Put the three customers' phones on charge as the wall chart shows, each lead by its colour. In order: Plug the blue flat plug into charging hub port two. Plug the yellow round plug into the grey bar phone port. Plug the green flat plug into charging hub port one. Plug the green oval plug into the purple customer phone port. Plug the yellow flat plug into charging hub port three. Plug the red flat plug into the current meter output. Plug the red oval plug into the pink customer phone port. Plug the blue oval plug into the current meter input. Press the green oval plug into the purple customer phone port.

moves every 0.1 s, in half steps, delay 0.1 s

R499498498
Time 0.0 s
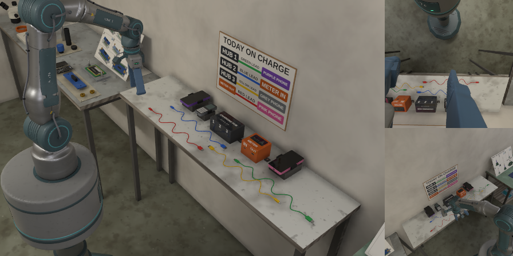C536 R445710614501600500462500592090e390607546

B502498500
B506491500
R500498496 B512482500
B518474500
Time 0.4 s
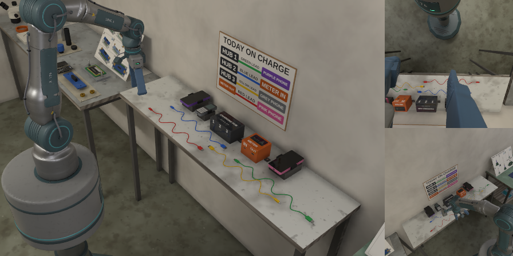C536 R448710612501600500462501592090e394607544

B524467500
B529460500
B533454500
B536449500
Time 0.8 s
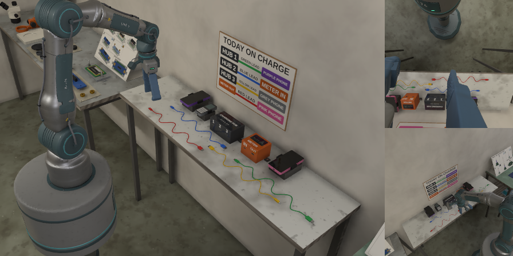C536 R466710601501600500462500592090e411607533

B538446500
B539445500
B539445500
B538446500
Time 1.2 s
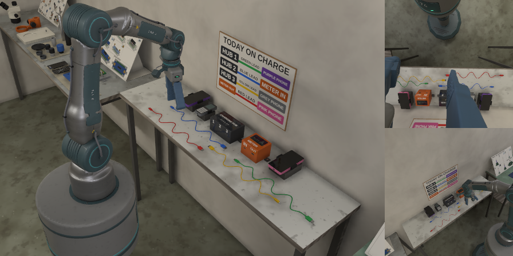C536 R491710585501600500462500592090e435607518

B536449500
B533454500
B529460500
B524466500
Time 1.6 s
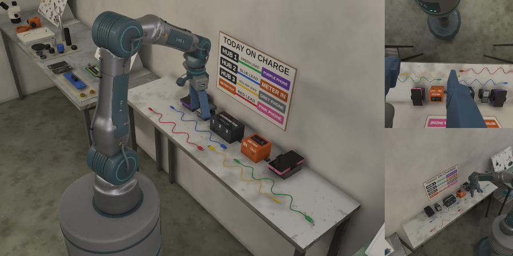C536 R512710571501600500462500592090e456607504

B518473500
B513482500
B507491500
hold
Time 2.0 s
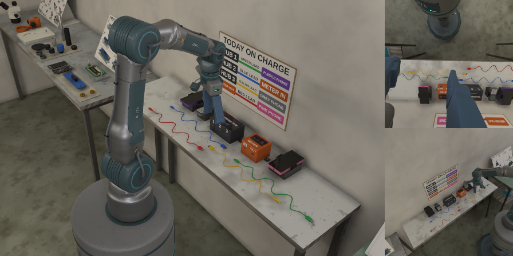C536 R520710566501600500462500592090e465607499

hold
hold
hold
hold
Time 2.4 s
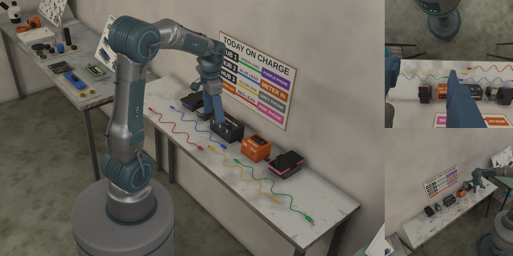C536 R520710566501600500462500592090e465607499

hold
R499498498500500500460
R500500500498496501460
R499502503494492501460
R502506508488486502462
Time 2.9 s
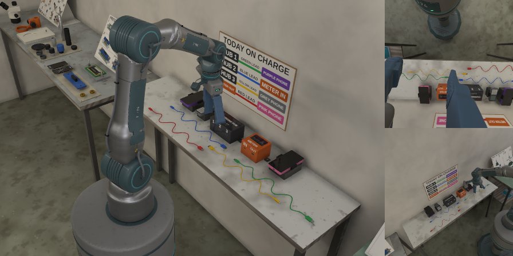C536 R520711567500600499460501592066e466607501

R503508514483478502500
R505514518481474503500
R505516518480474504500
R506516515480474504500
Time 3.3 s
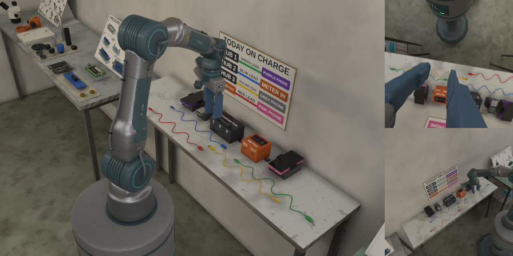C536 R521714571500599484444514582040e472610511

R507516517480472506500
R507518517480472506500
R505518518480472504500
R505518518480472504500
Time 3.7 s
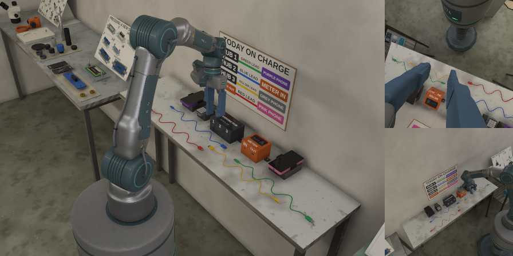C536 R523718575501595470429522567040e477615523

R507518517480472504500
R508520516480474504500
R507520517481474503500
R507520517481472503500
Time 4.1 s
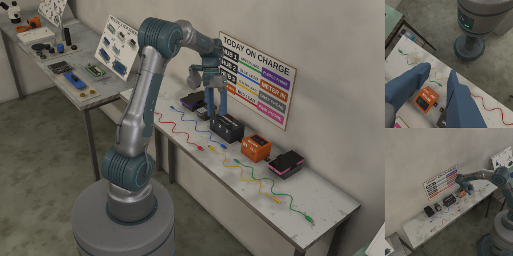C536 R524722579507590456417529547040e480622534

R507520517480472504500
R509520518480472504500
R509520518480472504500
R508520519480472504500
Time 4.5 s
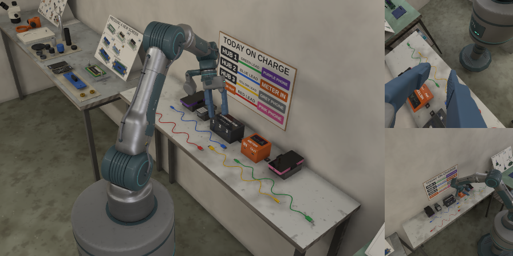C536 R526727584515582445409533524040e481629545

R508522519480474504500
R508524519480474504500
R509524518480472504500
R509522518480472504500
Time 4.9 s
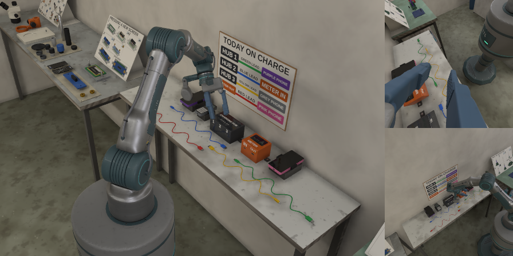C536 R528732589525573436405532500040e481638555

R509522518481472503500
R508524520480472501500
R508524520479472502500
R508524520480472504500
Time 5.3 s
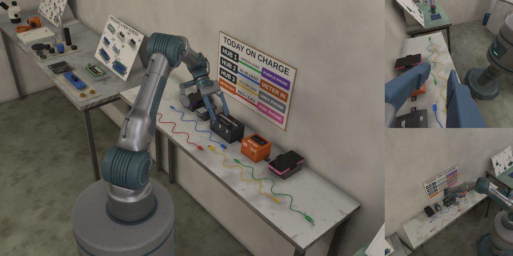C536 R530738594537563432407528475040e480647563

R510524519480472504500
R510526519480472504500
R508526520480472504500
R509526522481472503500
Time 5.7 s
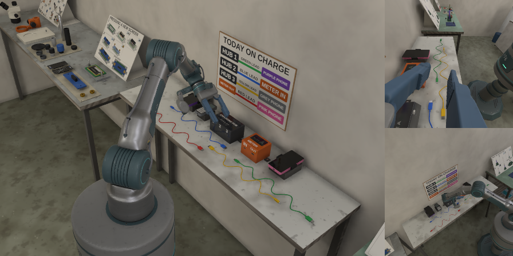C536 R532744599550553432414519453040e478655569

R509526522481472503500
R509528522480472504500
R509528522480472504500
R509530522480472504500
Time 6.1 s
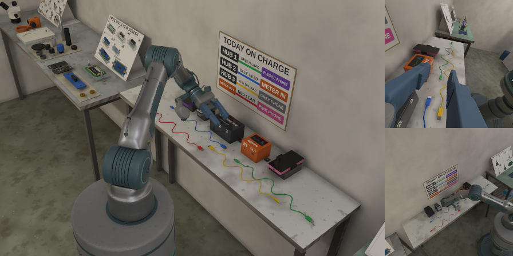C536 R534751605562544435426508434040e476663574

R508530520480472504500
R508530520481474503500
R508528519483476502500
R505520513488482502500
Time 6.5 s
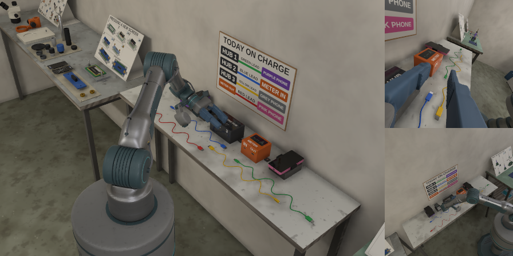C536 R536758610573536443440495420040e474671578

R502510508492488502500
R502504504
R500500500500498500500
hold
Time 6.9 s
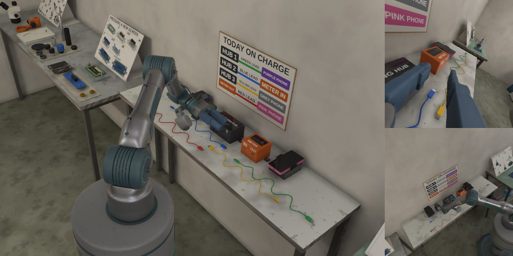C536 R537760612577534446446490416040e473673579

R498496496
hold
hold
R500496496
R499494494
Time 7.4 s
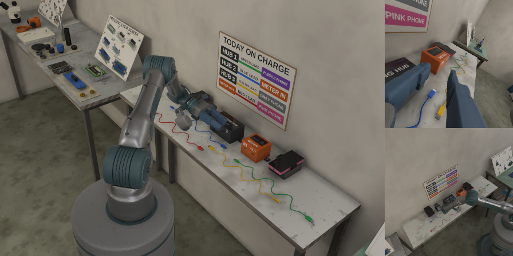C536 R537760612577534446446490416040e473672579

hold
hold
hold
R500506496500500500494
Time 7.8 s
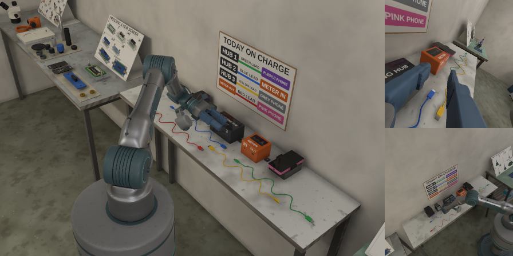C536 R537760612577534446446490416040e473672579

R502516495
R506530495
R511542494
R511552494500502500500
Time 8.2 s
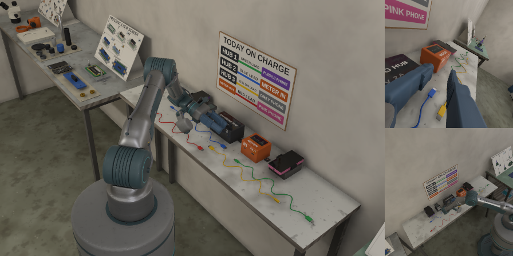C536 R538767611577534446446490416034e474677580

R512554496
R510550497
R508546498501500502496
R509540500
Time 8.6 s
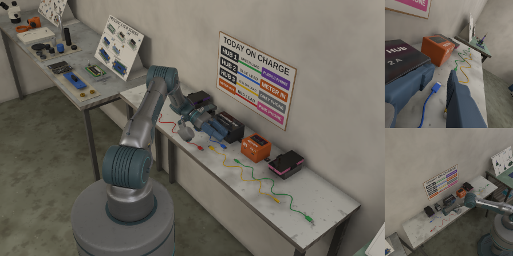C536 R540778611577534445445490417032e476687582

R509532500
R506520499
R501508497500498500500
hold
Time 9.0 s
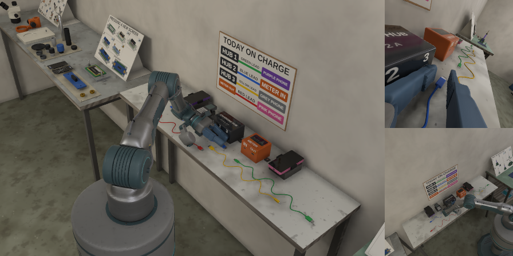C536 R541783611577534446445490417027e477691583

hold
hold
R500498500
R501500502
R501502502
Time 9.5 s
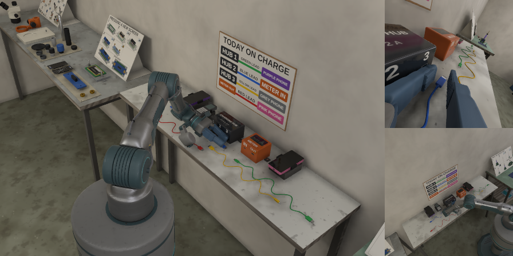C536 R541784611577534446446490417027e477692583

hold
R501496497
hold
hold
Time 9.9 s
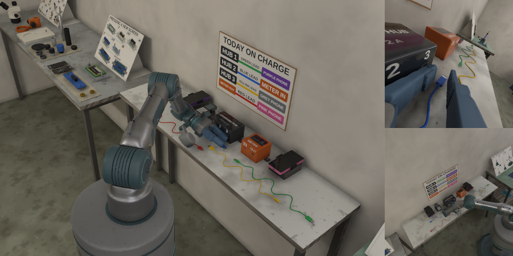C536 R541784611577534446446490417027e476692583

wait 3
R503496501500500500492
R503498501
R502500499
R502502499
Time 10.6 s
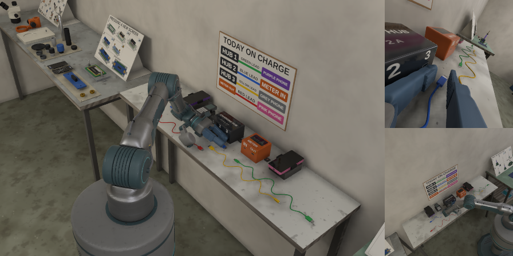C536 R541784611577534446446490417026e477693583

R502502499
R502502499
R501502497
hold
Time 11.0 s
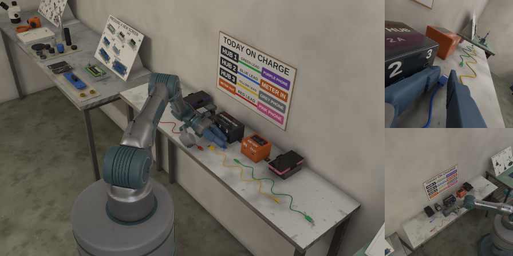C536 R541785612577534446446490417019e477694583

R498500496
R498502496
hold
hold
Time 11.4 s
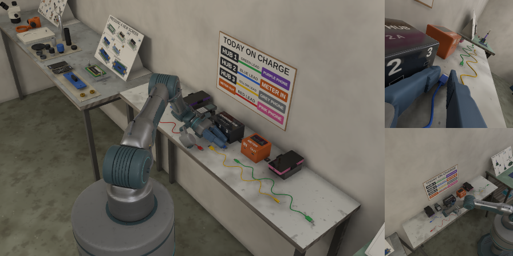C536 R541785612577534446446490417019e477694583

R499496498
hold
hold
hold
hold
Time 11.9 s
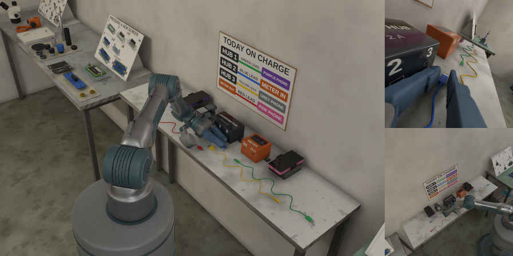C536 R541785612577534446446490417019e477694583

hold
R503498496500500500507
R506498495
R506500495
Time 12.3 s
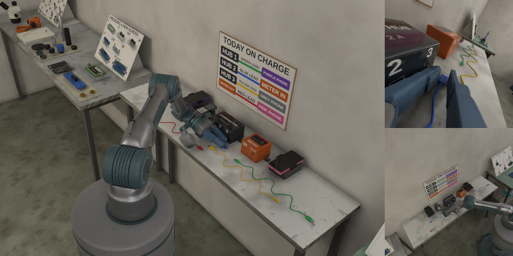C536 R542785612577534446446490417020e477694583

R503502496500500500497
R504504498500500500491
hold
hold
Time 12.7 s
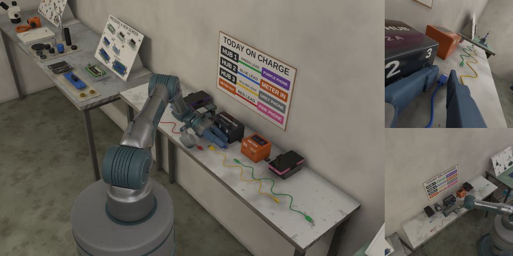C536 R542785611577534446446491417023e477694583

hold
hold
hold
R499502494
hold
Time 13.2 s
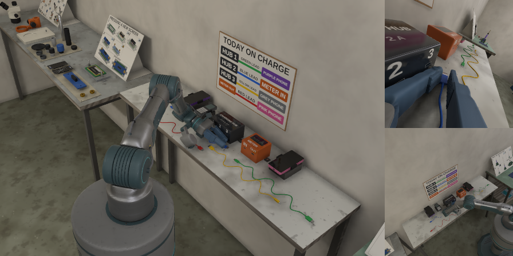C536 R542786612577534446446491417015e477694583

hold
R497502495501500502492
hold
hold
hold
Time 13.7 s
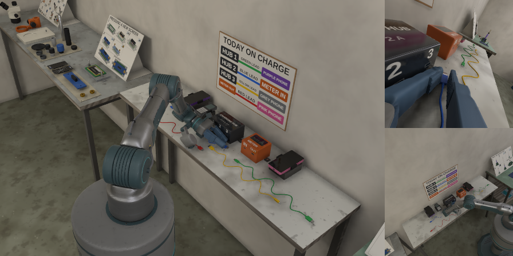C536 R542786612577534446446491416014e477694583

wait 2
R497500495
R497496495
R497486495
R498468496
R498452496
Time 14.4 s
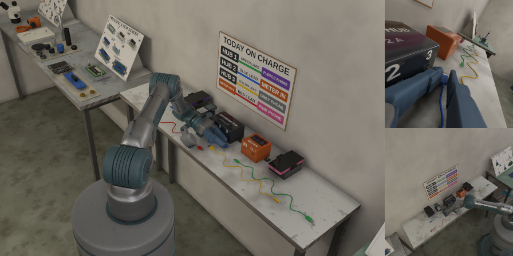C536 R542783612577535446446490416014e477691583

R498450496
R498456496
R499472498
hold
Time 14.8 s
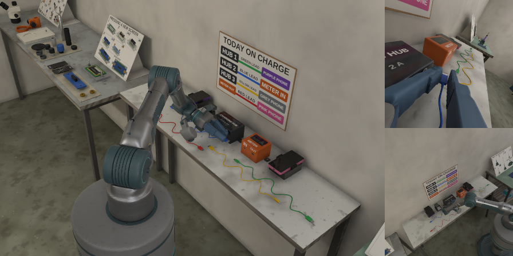C536 R542775611577535446446490416015e477684581

hold
hold
R497496499499496498500
R496494500500492500500
